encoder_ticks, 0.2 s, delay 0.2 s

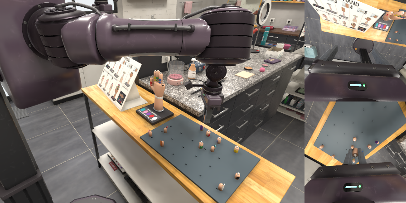R joints 97 57 -112 89 -74 3 -12, 503 -352 1008, 0 -1 -100, 73 69 0, 16. L joints 154 40 -136 108 -79 43 143, 443 244 1278, 0 0 -100, 0 -100 0, 110. Torso joints 859. Base. Camera -78 -618 1437, 61 61 -51, 71 -71 1
3147,2698,776,3058,1210,2086,1912,16,3800,2502,502,3281,1145,2536,3675,110,859,0,0,2048

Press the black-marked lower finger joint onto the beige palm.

3255,2525,711,3071,1213,2183,2283,0,3801,2502,502,3281,1144,2537,3674,110,858,0,0,2048
